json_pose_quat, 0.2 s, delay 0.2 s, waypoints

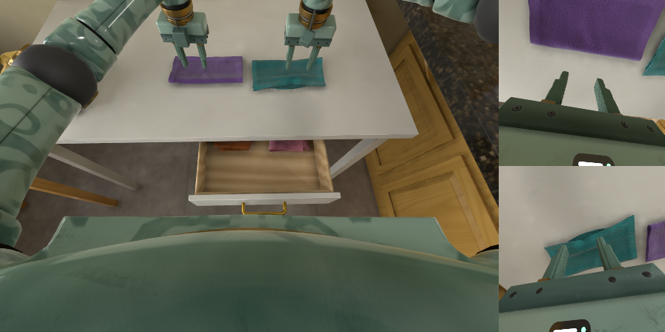R 614 -143 895, 1 0 -100, 6 100 0, 50. L 627 162 891, -1 0 -100, -5 -100 0, 46. Base. Head 0 69. Camera 145 0 1292, 36 0 -93, 0 -100 0
{"right": {"position": [0.614, -0.143, 0.895], "rotation": [0.005, 0.030, 1.000, 0.000], "gripper": 0.050}, "left": {"position": [0.627, 0.162, 0.891], "rotation": [0.000, 1.000, -0.027, -0.006], "gripper": 0.046}, "base": [0.000, 0.000, 0.000], "head": [0.002, 1.200]}

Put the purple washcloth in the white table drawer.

{"right": {"position": [0.614, -0.143, 0.896], "rotation": [0.005, 0.023, 1.000, 0.000]}, "left": {"rotation": [-0.001, 1.000, -0.027, -0.004]}, "base": [0.018, -0.001, 0.000], "head": [-0.002, 1.195]}
